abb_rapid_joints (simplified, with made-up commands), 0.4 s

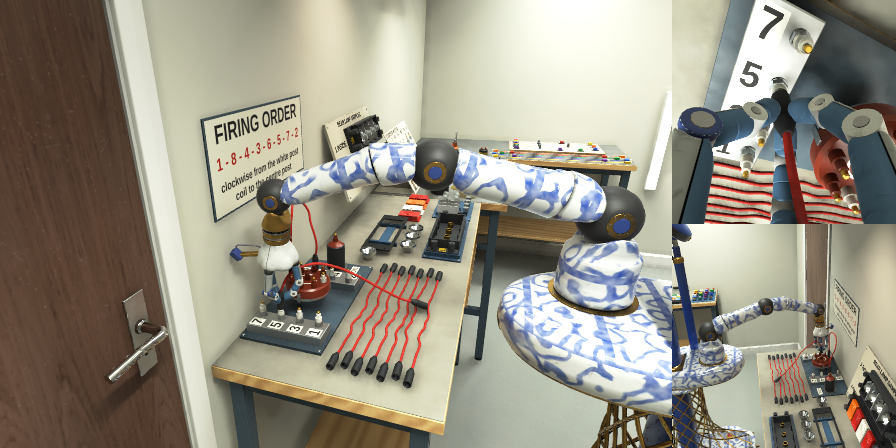R joints -13 68 -4 41 -2 68 108, 707 106 92, 7 -8 -99, -10 -99 7, 10, tips 0 -12 145, 10 6 145, -12 8 145. Torso joints 579. Base. Camera 271 894 623, 32 -87 -37, -94 -34 -3
MoveAbsJ [-12.6,67.8,-3.8,41.4,-1.6,67.8,107.5], v10, fine, tool0;
g_MoveTo 9.7;
Set_thumb [0.0,-11.7,145.2];
Set_index [10.3,6.3,145.3];
Set_middle [-12.0,8.4,145.4];
Set_torso [579.1];
Set_base [0.0,0.0,0.0];

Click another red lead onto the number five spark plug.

MoveAbsJ [-12.6,70.6,-3.8,39.6,-1.6,66.7,107.3], v40, fine, tool0;
g_MoveTo 29.1;
Set_thumb [0.0,15.7,125.7];
Set_index [-22.7,-13.6,114.5];
Set_middle [22.6,-12.9,114.8];
Set_base [0.0,-0.1,0.0];
